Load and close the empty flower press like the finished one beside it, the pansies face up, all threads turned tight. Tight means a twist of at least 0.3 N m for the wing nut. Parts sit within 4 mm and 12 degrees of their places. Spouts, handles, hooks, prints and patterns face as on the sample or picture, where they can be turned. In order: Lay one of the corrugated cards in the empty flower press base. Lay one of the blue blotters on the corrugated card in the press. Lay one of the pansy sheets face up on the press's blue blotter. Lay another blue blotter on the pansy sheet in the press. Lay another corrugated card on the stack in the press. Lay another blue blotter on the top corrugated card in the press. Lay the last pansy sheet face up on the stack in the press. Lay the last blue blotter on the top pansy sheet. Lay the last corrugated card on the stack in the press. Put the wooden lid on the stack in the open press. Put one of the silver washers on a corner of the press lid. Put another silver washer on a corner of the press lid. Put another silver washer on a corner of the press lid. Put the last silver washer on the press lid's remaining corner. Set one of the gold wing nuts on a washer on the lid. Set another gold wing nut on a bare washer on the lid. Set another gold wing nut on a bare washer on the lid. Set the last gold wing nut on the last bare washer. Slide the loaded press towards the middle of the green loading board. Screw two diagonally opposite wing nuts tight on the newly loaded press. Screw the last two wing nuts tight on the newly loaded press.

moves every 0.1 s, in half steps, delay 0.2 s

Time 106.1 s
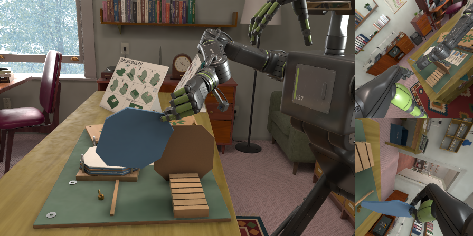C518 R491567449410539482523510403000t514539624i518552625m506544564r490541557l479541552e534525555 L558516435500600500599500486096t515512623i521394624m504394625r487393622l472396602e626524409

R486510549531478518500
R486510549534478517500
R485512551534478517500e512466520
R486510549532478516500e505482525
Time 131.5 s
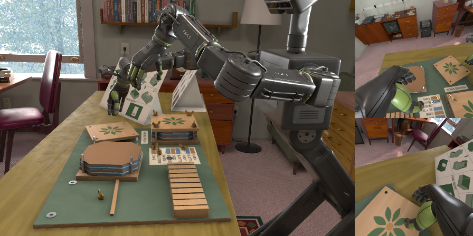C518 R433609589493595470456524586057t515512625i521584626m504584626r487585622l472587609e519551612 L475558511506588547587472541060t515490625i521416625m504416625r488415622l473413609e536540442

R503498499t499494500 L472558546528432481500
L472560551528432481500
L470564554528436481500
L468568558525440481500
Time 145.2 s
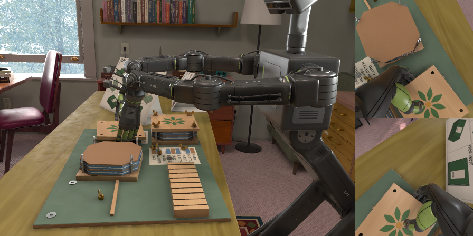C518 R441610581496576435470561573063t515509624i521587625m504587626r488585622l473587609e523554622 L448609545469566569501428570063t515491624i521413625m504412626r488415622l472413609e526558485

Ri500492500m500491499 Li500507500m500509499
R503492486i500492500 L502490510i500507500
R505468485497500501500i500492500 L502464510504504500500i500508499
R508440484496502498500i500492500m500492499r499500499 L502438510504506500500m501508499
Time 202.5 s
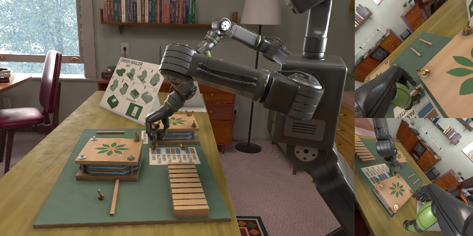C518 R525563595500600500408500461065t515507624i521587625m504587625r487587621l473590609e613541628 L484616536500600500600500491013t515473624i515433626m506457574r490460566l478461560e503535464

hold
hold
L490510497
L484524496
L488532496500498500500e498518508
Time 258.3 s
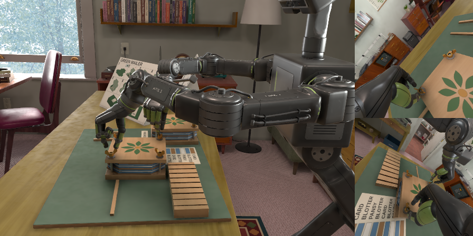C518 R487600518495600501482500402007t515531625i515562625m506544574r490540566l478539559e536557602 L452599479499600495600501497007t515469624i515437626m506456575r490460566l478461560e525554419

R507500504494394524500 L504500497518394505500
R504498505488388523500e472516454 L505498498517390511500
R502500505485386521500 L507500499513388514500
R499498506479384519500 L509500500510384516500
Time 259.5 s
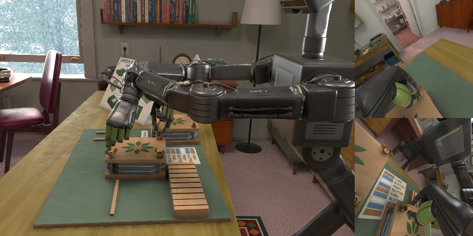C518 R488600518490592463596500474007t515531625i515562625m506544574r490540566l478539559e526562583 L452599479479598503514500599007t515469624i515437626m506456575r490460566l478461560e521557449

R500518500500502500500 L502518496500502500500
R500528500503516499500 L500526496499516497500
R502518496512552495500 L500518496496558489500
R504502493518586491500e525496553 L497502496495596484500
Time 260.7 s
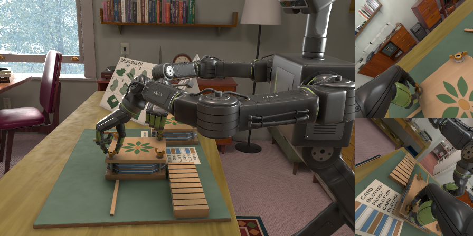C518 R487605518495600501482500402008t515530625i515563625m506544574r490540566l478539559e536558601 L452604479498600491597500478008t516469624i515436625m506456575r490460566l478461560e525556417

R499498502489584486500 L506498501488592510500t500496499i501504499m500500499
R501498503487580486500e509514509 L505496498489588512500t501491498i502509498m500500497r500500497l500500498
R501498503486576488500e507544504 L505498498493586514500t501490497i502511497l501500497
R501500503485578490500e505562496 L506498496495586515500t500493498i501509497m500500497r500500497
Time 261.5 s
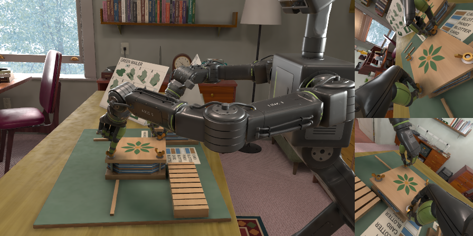C518 R487604518505598480403500475008t515530625i515563626m506544574r490540566l478539559e540564605 L452604479470595497510500400000t516461623i516443624m506456570r490460562l479460556e528560412

R508500502480590503500 L505500496503562513500t499502501r500499500
R509500500478592507500i500499499 L503498499502524505500t499502501m500500501r500499501l500500501
R505494498491536504500 L502494501497474496500m500500502r500500502l500500502
R499490497511460496500e509476522 L501490503495432488500m500500503r500500503
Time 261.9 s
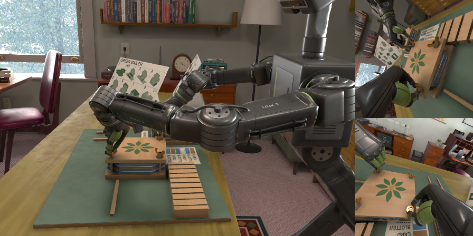C518 R487605519487594468407500537008t515531625i515563626m506544574r490540566l478539559e537570599 L452604479465592516459500409001t516465624i516440625m507456568r490459560l479460554e525563421

R496486500520420492500t501501499e519460541 L500486504497412485500i499500500l500501502
R496484498520410497500e519464537 L499484506501410485500t499504500i499497500m500501504r500501503l501501503
R497486496521410499500t500499500i500501501e512470524 L499486506504412484500r500501503
R498486495521410504500e506474514 L500488504505412485500t500503500m500500502l500500502
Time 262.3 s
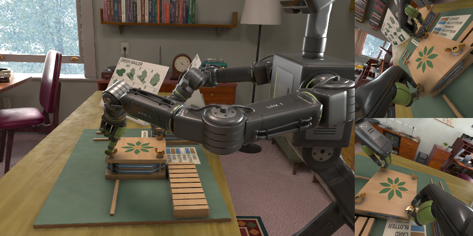C518 R487603518497596472401500511006t515532624i515562625m506544574r490540566l478539559e537568601 L452602479469595497507499400002t515465624i516440625m507456571r490459563l478461557e527562414

R498486495519410507500e503478508 L497486501509410487500m500500501e495478504
R502488496518410509500 L498488499511410488500e494486512
R502490496516406513500 L498490499514406489500
R505494496514404516500 L498494499516404490500
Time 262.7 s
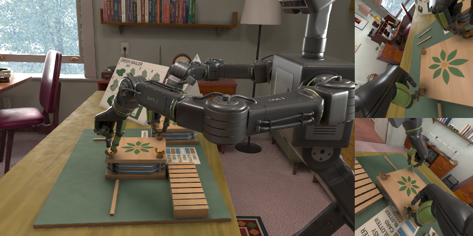C518 R487601518507599489415500447008t515530624i515563626m506544574r490540566l478539559e539562604 L452600479486598487566500425006t515469624i515438625m507457574r491460566l479461559e527556412

R505496496510402521500 L498496499517402493500
R505498498507398522500 L500498496517398497500
R506500501504396522500 L502498496518396500500
R508500502499394524500 L504498497519394503500e484496557
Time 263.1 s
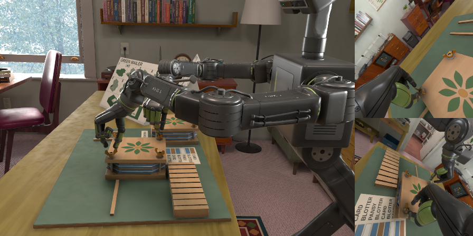C518 R487600518495600501480500402008t515530624i515563626m506544574r490540566l478539559e536563601 L451599479499600495600500497006t515469624i515438625m507457574r491460566l479461560e525554419

R505498503494394524500 L504498497517394506500
R504498506490390524500 L505498498515390510500
R502500505485384521500e472498450 L507502499513384514500
R499500506479382519500 L507500499512382517500
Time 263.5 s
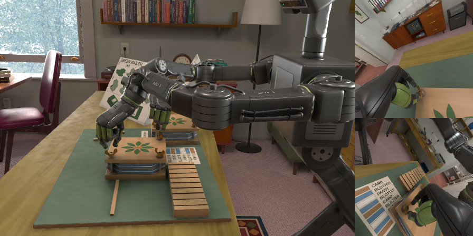C518 R487600518481597487556500417008t515530624i515563626m506544574r490540566l478539559e532566593 L451599479493600507572500569006t515469624i515438625m507457574r491460566l479461560e522555432

R496502507479394514500 L508504502507394517500e500500610
R499518502487436507500 L508520502502436510500e505496574
R501528498499486502500 L505528498499488502500e503500517
R505520496511544496500 L503520495499544493500e498500452
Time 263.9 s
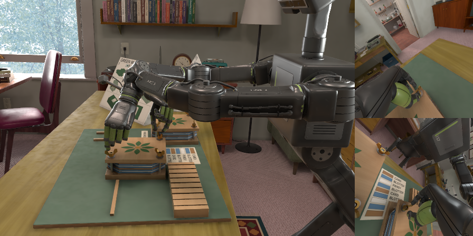C518 R487602519490592462597499474008t515530624i515563626m506544574r490540566l478539559e526565582 L452601479478598502509500600006t515469624i515438625m507457574r491460566l479461560e521555451

R506504492520584492500 L501504494497584485500e499494414
R506496492520602488500 L500498496493602483500
R505498491517606484500 L500498500490604484500
R499496493512606481500t500501500 L497494501488604489500
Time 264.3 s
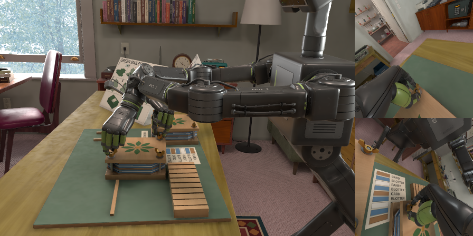C518 R487605519481596480572500431009t515530624i516563626m506544574r490540566l478539559e531567591 L452604479489599507557500582007t516469624i515437625m507457574r491460566l479461560e521554437

R499498493508604479500 L497496501487604491500
R498498495503604477500i499500499 L499498502485604495500t498500500e515496440
R497498496498604477500 L502498501483604498500i500500501
R498498499496600478500 L504498502484600501500
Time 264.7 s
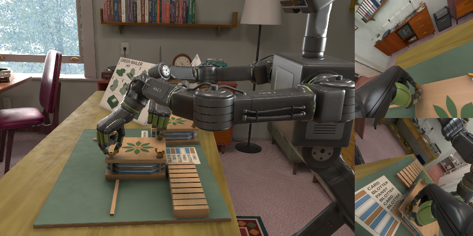C518 R487605518490599500503500400008t515530625i516563626m506544574r490540566l478539559e536565599 L452604479500600499598500519008t516470624i515437625m507457574r491460566l479461560e524554422

R499498502490598479500 L505498503485596503500
R499496502487594482500e511484519 L506498501485594508500t498499500i500502500e511504474
R500498504486592484500 L506498501487592509500
R503498504484590487500 L505498498489590512500i500502499
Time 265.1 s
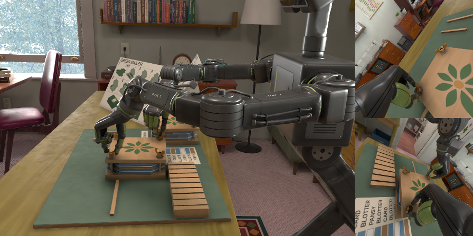C518 R487605518503600497443500418008t515530625i515563625m506544574r490540566l478539559e538564603 L452604479495599489590500457008t515470624i515436626m507457574r491460566l479461560e526554416

R503498504482590491500 L505498498491588513500
R503500504481588493500i499499501 L506498496493588514500
R505500503479586496500e490514484 L506498496495586515500
R505500503479588501500 L506498496498588517500
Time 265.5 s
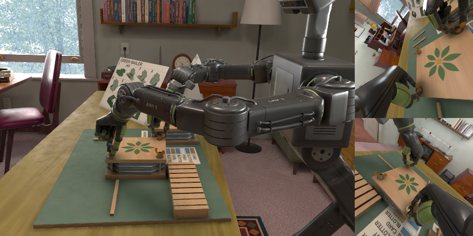C518 R487605518505598482404500471008t515530625i515563625m506544574r490540566l478539559e540564605 L452604479479597489545500411008t515470624i515437626m507457574r491460566l479461560e528557412

R508498502479590503500 L505498494500592518500
R509500500479592505500i500499499 L504500493503594517500
R507498499486570506500t501501500 L505500496504570513500
R504498500494534504500 L504498500503534508500
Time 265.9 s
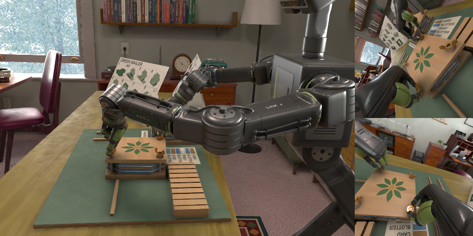C518 R487605519488594468406500535008t515530625i515563626m506544574r490540566l478539559e537568600 L452604479466594507481500402007t515469624i515437625m507457574r491460566l479461560e527562415

Lt500499500
hold
R502498501500500500500t501502499 Lt500498500
hold
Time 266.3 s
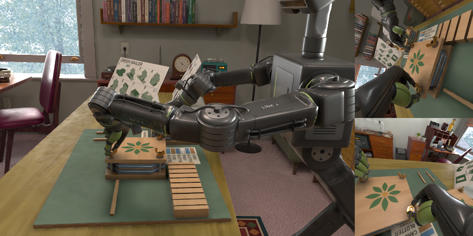C518 R488605518478592468417500556008t515531625i515563625m506544574r490540566l478539559e534572594 L452604479465592517458501409008t515470625i515438625m507457574r491460566l479461560e525563421

L501498498
Rt501501500 Lt500498499
L501498498
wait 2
R501496498502494501500 L504496502498494499500
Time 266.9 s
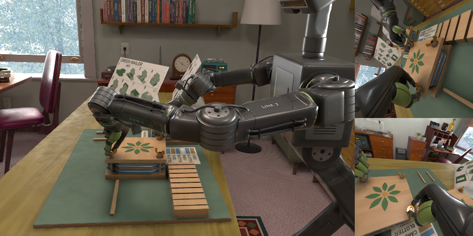C518 R488605519478592468417500556007t515531624i515562625m506544574r490540566l478539559e534572594 L452604479465592517458500409006t515468624i515438625m507457574r491460566l479461560e525563422

R498492499508462497500i499500500e511478526 L503492504497462492500i500499500
R496488498515426492500i500501500e523462548 L504488506496428487500t499500500
R496484498520410492500i500501500e526464547 L504486506497412485500
R499484497521408497500t500499500e521464538 L502486505501410485500t500501500
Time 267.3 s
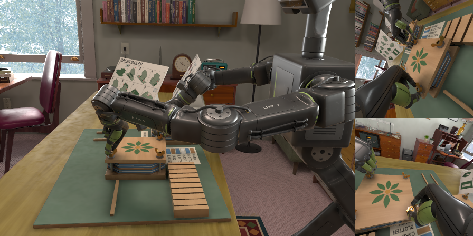C518 R487604518490595469405500531007t515531624i515562625m506544574r490540566l478539559e536568599 L452603479467594505484500401006t515468624i515437625m507457574r491460566l479461560e526563416

R498486495520410501500e512462524 L500486504505410485500
R498486495518410505500e505466512 L499486502507412486500
R500486496519410507500 L497486501510410485500e498478504
R502488496517410511500 L497490501512410486500e495488513
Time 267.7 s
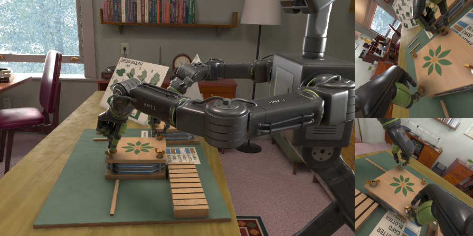C518 R487601518506598483406500465008t515531624i515563625m506544574r490540566l478539559e539560605 L452601479479597489548500412007t515469624i515437625m507457574r491460566l479461560e528556411

R505492496515406514500 L500494500513408488500
R505496496513402518500 L499496497513404491500
R506500496510402521500 L499498497516404495500
R505498498507402522500 L499496497517402497500e486494540
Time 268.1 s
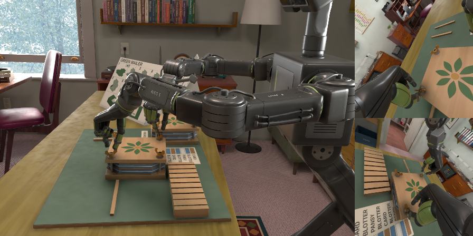C518 R487600518502600499450500413008t515531624i515563625m506544574r490540566l478539559e538558603 L452600479496599490593500463007t515469624i515437625m507457574r491460566l479461560e526554415

R506498501504402522500 L502496496518402500500
R508498502499398524500e481512472 L502496496516400504500
R504498505494396524500e479512467 L504498497517398506500
R504498506488390523500 L505500498515392510500
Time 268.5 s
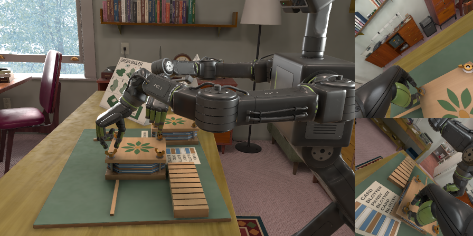C518 R487600518488599499511500401008t515531624i515563625m506544574r490540566l478539559e535561599 L452599479500600501597500525007t515469624i515437625m507457574r491460566l479461560e524553421

R502498505485384521500 L505500498513388514500e490506585
R499500506480384517500 L506502501512386517500
R497506505480398512500 L508504502508398515500
R499522502487440507500 L509522500503440508500
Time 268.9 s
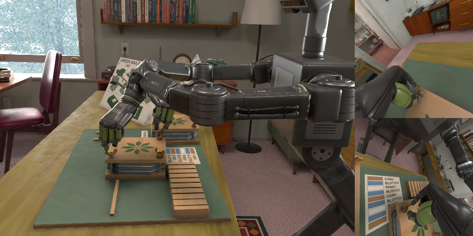C518 R487600519484594471586499450008t515531624i515563625m506544574r490540566l478539559e528563587 L451599479484598507539500592007t515469624i515437625m507457574r491460566l479461560e521555441

R503528499501492503500 L504528497499496502500
R505518494513548496500e515508532 L500516496497556492500e499502448
R506504492519588489500e525506553 L498502495495596484500e501490411
R506496492518602487500 L500498496491612482500
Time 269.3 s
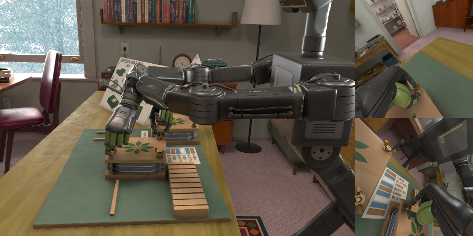C518 R487605519486594468591500460008t515531624i515563625m506544574r490540566l478539559e528566585 L452604479482598505532501595007t515469624i515437625m507457574r491460566l479461560e521557444

R505496491517604484500 L500496500487616486500i500501500
R500496491513604480500t500501500 L499498502483616489500i500501500
R499496493506604479500e519482534 L501498503481614493500
R497496496502602479500t500502500 L503498504481612497500
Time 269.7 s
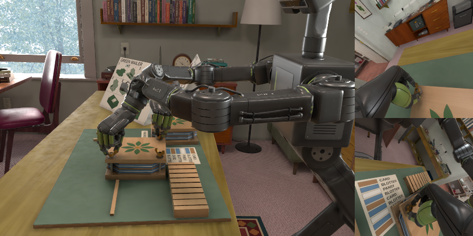C518 R487605518482598491547500412009t515530624i516563625m506544574r490540566l478539559e532566594 L452604479497600504587500549008t516470624i515436626m507457574r491460566l479461560e522556429

R498498499499600479500 L504498502484610501500
R498498499495594479500 L505498503484606505500t498499501
R500498500492588480500 L505498503487600509500i500502500e510502471
R500498500488586483500t501501500 L506498501488594510500t498499500
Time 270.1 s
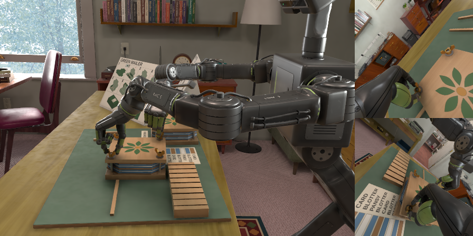C518 R487605518498600501466500406008t514531625i516563625m506544574r490540566l478539559e537562602 L452604479495599489592500460008t516469624i515436626m507457574r491460566l479461560e526556415

R501498503488582485500i499500501e509526505 L505498498490590511500
R501498503486580488500 L505498498493588514500i500502499
R503500504485580490500i499500500 L506498496495588515500t500500499
R503498504484578492500 L507498495496586516500i500502499
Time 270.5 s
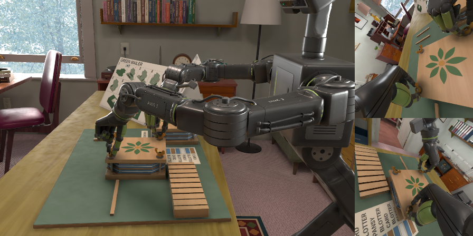C518 R487605518507599490418500442008t514531625i515563626m506544574r490540566l478539559e540565604 L452604479480597489546500411007t514469625i515437626m507457574r491460566l479461560e528559411

R504500502483578494500 L506498496498588517500
R505498503481582497500t502502499 L505498494500590518500
R508498502481584502500i500499499 L505498494503588517500
R509500500479592505500 L504498497504560511500
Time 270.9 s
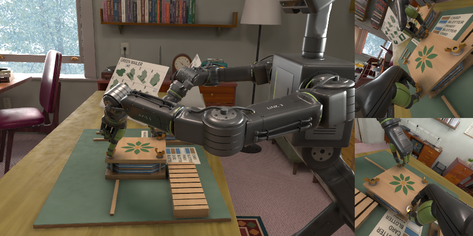C518 R487605518501597475400500497008t514531625i515563626m506544574r490540566l478539559e539569603 L452604479466594506484500401007t515469624i515437625m507457574r491460566l479461560e527564416

R509500500481590506500 L503498499503520504500t500500501
R504494497495530502500t501501500 L502494501498470495500
R497488496511454496500t500502500i500498500e510474525 L501490503495428488500t500499500i500499500
R496486500519416494500t501507498i501493498m500500498r500500498l501501498e519458546 L502486505495410484500e516496459
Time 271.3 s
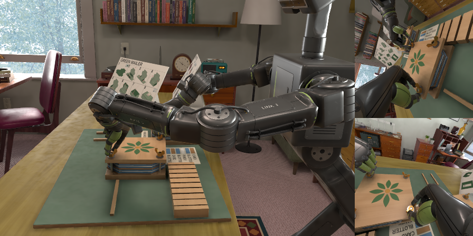C518 R488605518482593468412500548007t515532624i515563625m506544574r490540566l478539559e536575596 L452604479465592515462501407007t515470624i515438625m507457574r491460566l479461560e525564421

R497486501520410497500t500499500i500501500m500499500r500500501l501500500e519462539 L501484507499410484500e513488471
R497486496521408499500m500500501r500500501 L499486506504410484500
R498486495521410504500 L496486503507410486500e500466491
R499486493519410507500 L497486501509410487500e498466499
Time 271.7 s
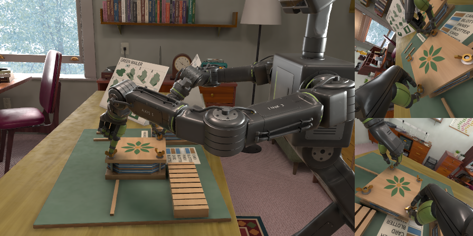C518 R487602518503598479401500483004t515533624i516561624m506543574r490540566l479539559e539567603 L452602479476597491533499406007t515469624i516438625m507457574r491460566l479461560e528561412

R503488495518412509500i500501501 L498488499511412488500e495474509
R504490497516408513500 L500492500513408488500e493482519
R504496497514404516500 L498494499516402490500e487486529
R504498497510400521500 L498498499517400493500
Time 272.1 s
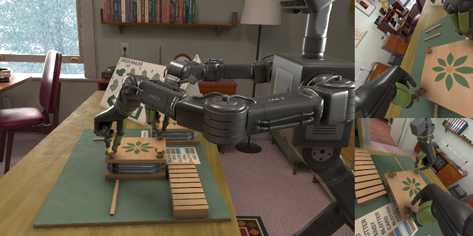C518 R487600518506600496433501426008t515531624i516563626m506544575r490540566l479539559e538562603 L452600479492599488584500446007t515469624i516438625m507457574r491460566l479461560e527555414

R507498499507398522500 L500500496517398497500
R506496501503396524500 L502494496518396500500
R506500501498392526500 L505498496519392503500
R505500503494388526500 L505498496519388507500e486504567
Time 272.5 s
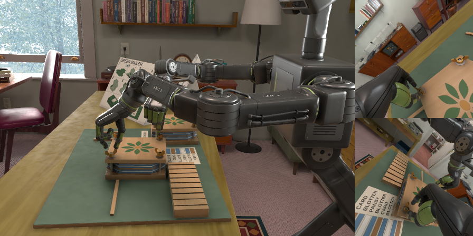C518 R487600518490600500502500400008t515531624i516563626m506544575r490540566l479539559e535565599 L452600479500600499598500518007t515469624i516438625m507457574r491460566l479461560e524555422

R504500506488386523500 L505500498516386513500
R501498507483384520500e467496445 L506498501512384515500
R499502506480382517500 L508502502510382516500e495504612
R497504505480400512500 L510506503506400514500e500492606
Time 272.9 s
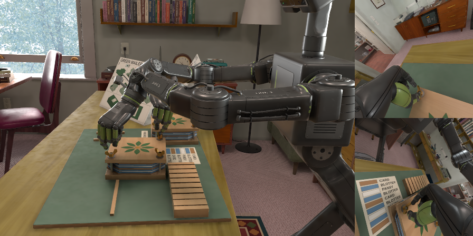C518 R487600519482596478576499435008t515531624i516563626m506544575r490540566l479539559e530566590 L451599479487599507552500586007t515469624i516438625m507457574r491460566l479461560e521556438

R499520502490446506500 L507520499502446510500e502496562
R504528497502500501500 L504528497500498500500
R505516494513554496500 L500516496498554490500
R506504492520590492500 L501504494495590484500
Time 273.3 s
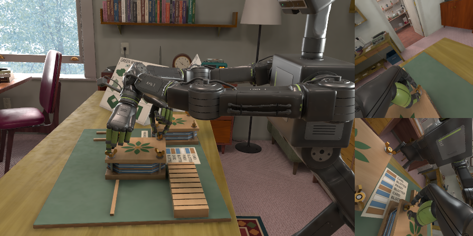C518 R487603519491592462597499474008t515531624i516563626m506544575r490540566l479539559e526566581 L452603479477597502509500600007t515469624i516438625m507457574r491460566l479461560e521556451

R506496492520602488500 L500498496492604485500
R505496491515604483500 L500498500489604486500
R500496491510606480500 L500498500488604487500
R499496493506606479500t500501500i499499499 L499498502487604491500
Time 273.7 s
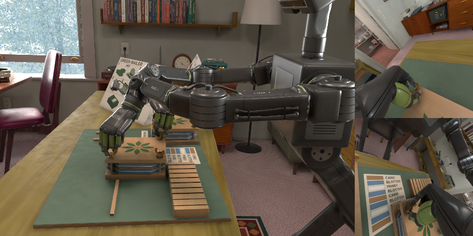C518 R487605518481598488554500416009t515530624i516563626m506544575r490540566l479539559e532568593 L452604479494600506574501567007t516469624i515437625m507457574r491460566l479461560e522556432

R497496496503604477500 L501496503485604495500i500500501e512492446
R496498498498604477500e519486530 L504498502483604498500t498500500
R498498499494602477500 L504498502483602503500
R499496502490600479500e512480520 L504496502484600505500i500502500
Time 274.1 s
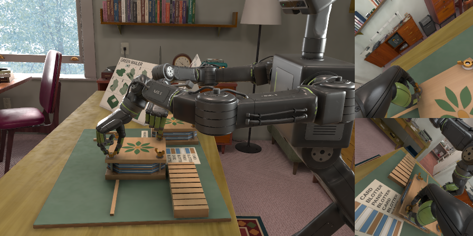C518 R487605518495600501480500402008t515530624i515562625m506544575r490540566l479539559e537566600 L452604479500600495600500496008t516469624i515436626m507457574r491460566l479461560e525554419

R501500503487596482500 L504498502487596507500t498499500i500502499
R501498503485592486500t501501500 L506498501488590510500i500502499
R503498504481590488500 L507498499489590512500i500502499
R503498504479588492500i499500501 L507498499491588513500
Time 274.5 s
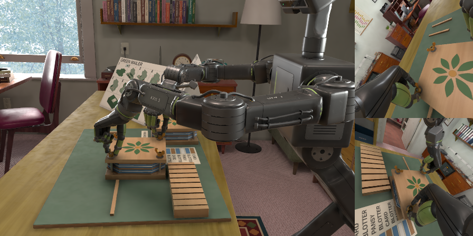C518 R487605518507599491421500439008t514531624i515562625m506544575r490540566l479539559e539564604 L452604479488598487573500432008t515470625i515437626m507457574r491460566l479461560e527556412

R504498505480588495500e496514491 L506498496495586515500t500499500
R505500503481588497500t502501500 L506498496496588516500
R506500501479588501500 L506498496498590517500
R506500501479590505500 L505498494500592518500i500502499
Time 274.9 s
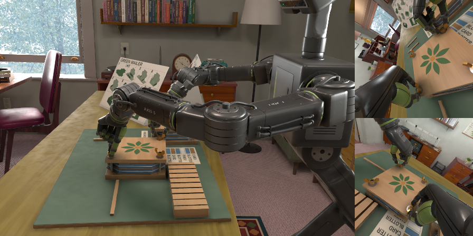C518 R487605518500597474400499500008t515531624i515563626m506544575r490540566l479539559e539568603 L452604479472596495517500402007t514469625i515437626m507457574r491460566l479461560e528561412

R509500500481588506500e469526446 L504498493503590517500
R507498499487560504500i500500499 L504498497504560511500
R503498499495524502500 L504498500502524505500t500500499
R503498499 Li500501500
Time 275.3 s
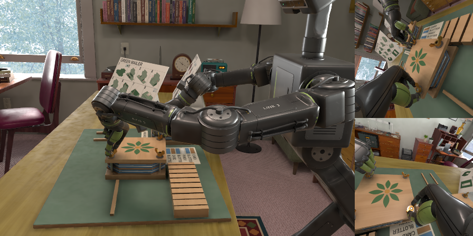C518 R488605518480592468415500552008t515531624i515563626m506544575r490540566l479539559e535573596 L452604479465593515463501407007t515469625i515438625m507457574r491460566l479461560e525564419

hold
Lt500499500
hold
Li500500501
R501500498
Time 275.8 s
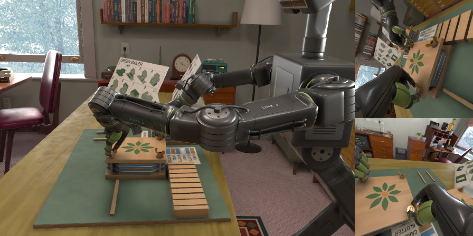C518 R488605518478592468417500556008t515531624i515563625m506544575r490540566l479539559e534573593 L452604479465592516458500409007t515469624i515438625m507457574r491460566l479461560e525564421

hold
Li500500499
hold
hold
R498494499509460496500 L500494500497460492500
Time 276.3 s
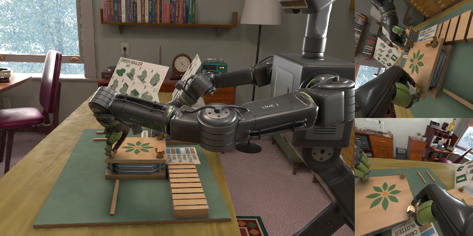C518 R488605518478592468417500556008t515531624i515563625m506544575r490540566l479539559e534574593 L453604479465592516458500409007t515469624i515438626m507457574r491460566l479461560e525564421

R494488499517420493500 L498488504497420485500t501499500
R495484502521406495500 L500486504497408483500
R498484499521408499500t499500500e519460537 L502484505501410485500t500501500
R497484496520410501500e510454525 L500484504503410486500
